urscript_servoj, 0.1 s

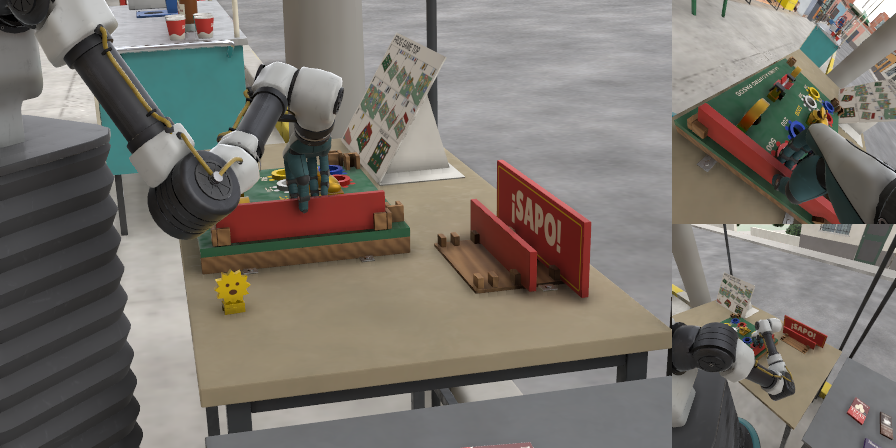R joints 1 35 117 56 -83 -30, 401 -283 104, -3 -4 -100, 65 76 -5, 10, tips 14 32 124, 20 57 126, 4 56 125, -13 55 122, -28 53 109. Torso joints 424. Base. Camera -900 -1268 600, 78 55 -31, 56 -83 -4
servoj([0.0197, 0.6122, 2.0463, 0.9848, -1.4568, -0.5295])
rq_move(229)
set_thumb([0.014, 0.032, 0.124])
set_index([0.020, 0.057, 0.126])
set_middle([0.004, 0.056, 0.125])
set_ring([-0.013, 0.055, 0.122])
set_little([-0.028, 0.053, 0.109])
set_torso([0.424])
set_base([0.000, 0.000, 0.0000])

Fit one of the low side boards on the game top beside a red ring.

servoj([0.0410, 0.6880, 2.0952, 1.0420, -1.4660, -0.4448])
rq_move(204)
set_thumb([0.014, 0.026, 0.124])
set_index([0.020, 0.065, 0.126])
set_middle([0.004, 0.063, 0.125])
set_ring([-0.012, 0.062, 0.122])
set_little([-0.028, 0.062, 0.109])
set_base([0.000, 0.000, -0.0001])
